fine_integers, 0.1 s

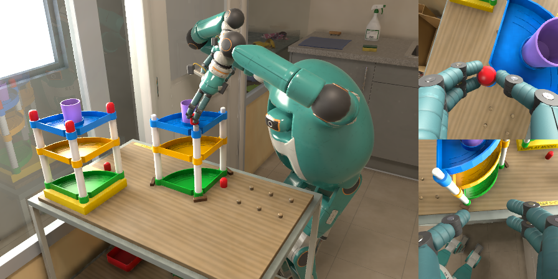R 382 -66 322, 48 32 -82, 57 -82 1, 45, tips 0 -32 146, 12 31 147, -12 31 146. L 535 156 304, 40 -24 -89, -63 -77 -8, 15, tips 0 16 144, 12 -15 146, -12 -16 146. Base. Camera 891 1166 759, -33 -83 -45, -93 38 -2
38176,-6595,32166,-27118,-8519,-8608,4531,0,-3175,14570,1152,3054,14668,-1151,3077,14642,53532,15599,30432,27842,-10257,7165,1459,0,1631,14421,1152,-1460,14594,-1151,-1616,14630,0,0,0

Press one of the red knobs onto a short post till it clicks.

38192,-6601,32157,-27123,-8519,-8607,4578,0,-3238,14522,1152,3090,14674,-1152,3142,14633,53201,15749,30031,27840,-10269,7114,0,0,-665,13324,1152,337,13794,-1151,495,13718,-4,-11,1
